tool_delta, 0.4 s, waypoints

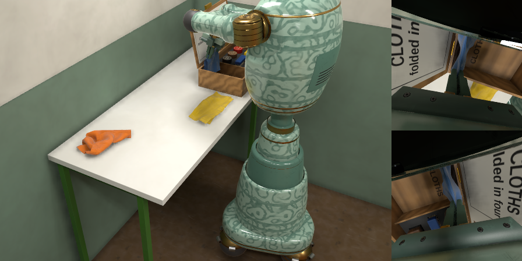R 108 911 2052, -22 97 12, -85 -25 47, 3. L 64 909 1965, -22 97 13, 85 25 -45, 4. Base. Camera 1075, 0 57 82, 100 0 0

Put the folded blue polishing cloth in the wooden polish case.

R497376563500500499497 L499625565501500500496 B500500500
